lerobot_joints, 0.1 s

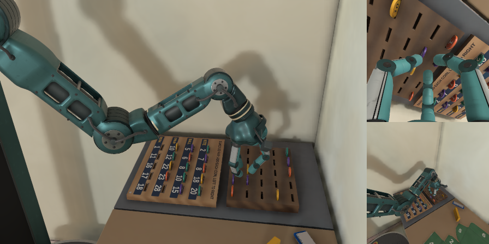R joints -29 31 87 -12 -80 -164, 547 231 71, 0 0 -100, -98 -19 1, 24, tips 0 -20 153, 17 10 152, -18 10 152. Torso joints 523. Base. Camera 679 -511 628, -32 81 -49, 94 35 -4
{"j1.pos": -28.8, "j2.pos": 31.3, "j3.pos": 87.0, "j4.pos": -11.8, "j5.pos": -80.3, "j6.pos": -164.0, "grip.pos": 16, "thumb_x.pos": 0.0, "thumb_y.pos": -19.8, "thumb_z.pos": 152.6, "index_x.pos": 17.4, "index_y.pos": 10.1, "index_z.pos": 152.4, "middle_x.pos": -17.5, "middle_y.pos": 10.1, "middle_z.pos": 152.4, "t1.pos": 523.0, "forward.pos": 0.0, "left.pos": 0.0, "turn_left.pos": 0.0}

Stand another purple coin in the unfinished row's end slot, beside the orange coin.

{"j1.pos": -28.5, "j2.pos": 31.9, "j3.pos": 84.7, "j4.pos": -11.8, "j5.pos": -78.2, "j6.pos": -163.8, "grip.pos": 16, "thumb_x.pos": 0.0, "thumb_y.pos": -19.9, "thumb_z.pos": 153.0, "index_x.pos": 17.6, "index_y.pos": 10.0, "index_z.pos": 152.3, "middle_x.pos": -17.9, "middle_y.pos": 10.1, "middle_z.pos": 152.5, "t1.pos": 523.0, "forward.pos": 0.0, "left.pos": 0.0, "turn_left.pos": 0.0}
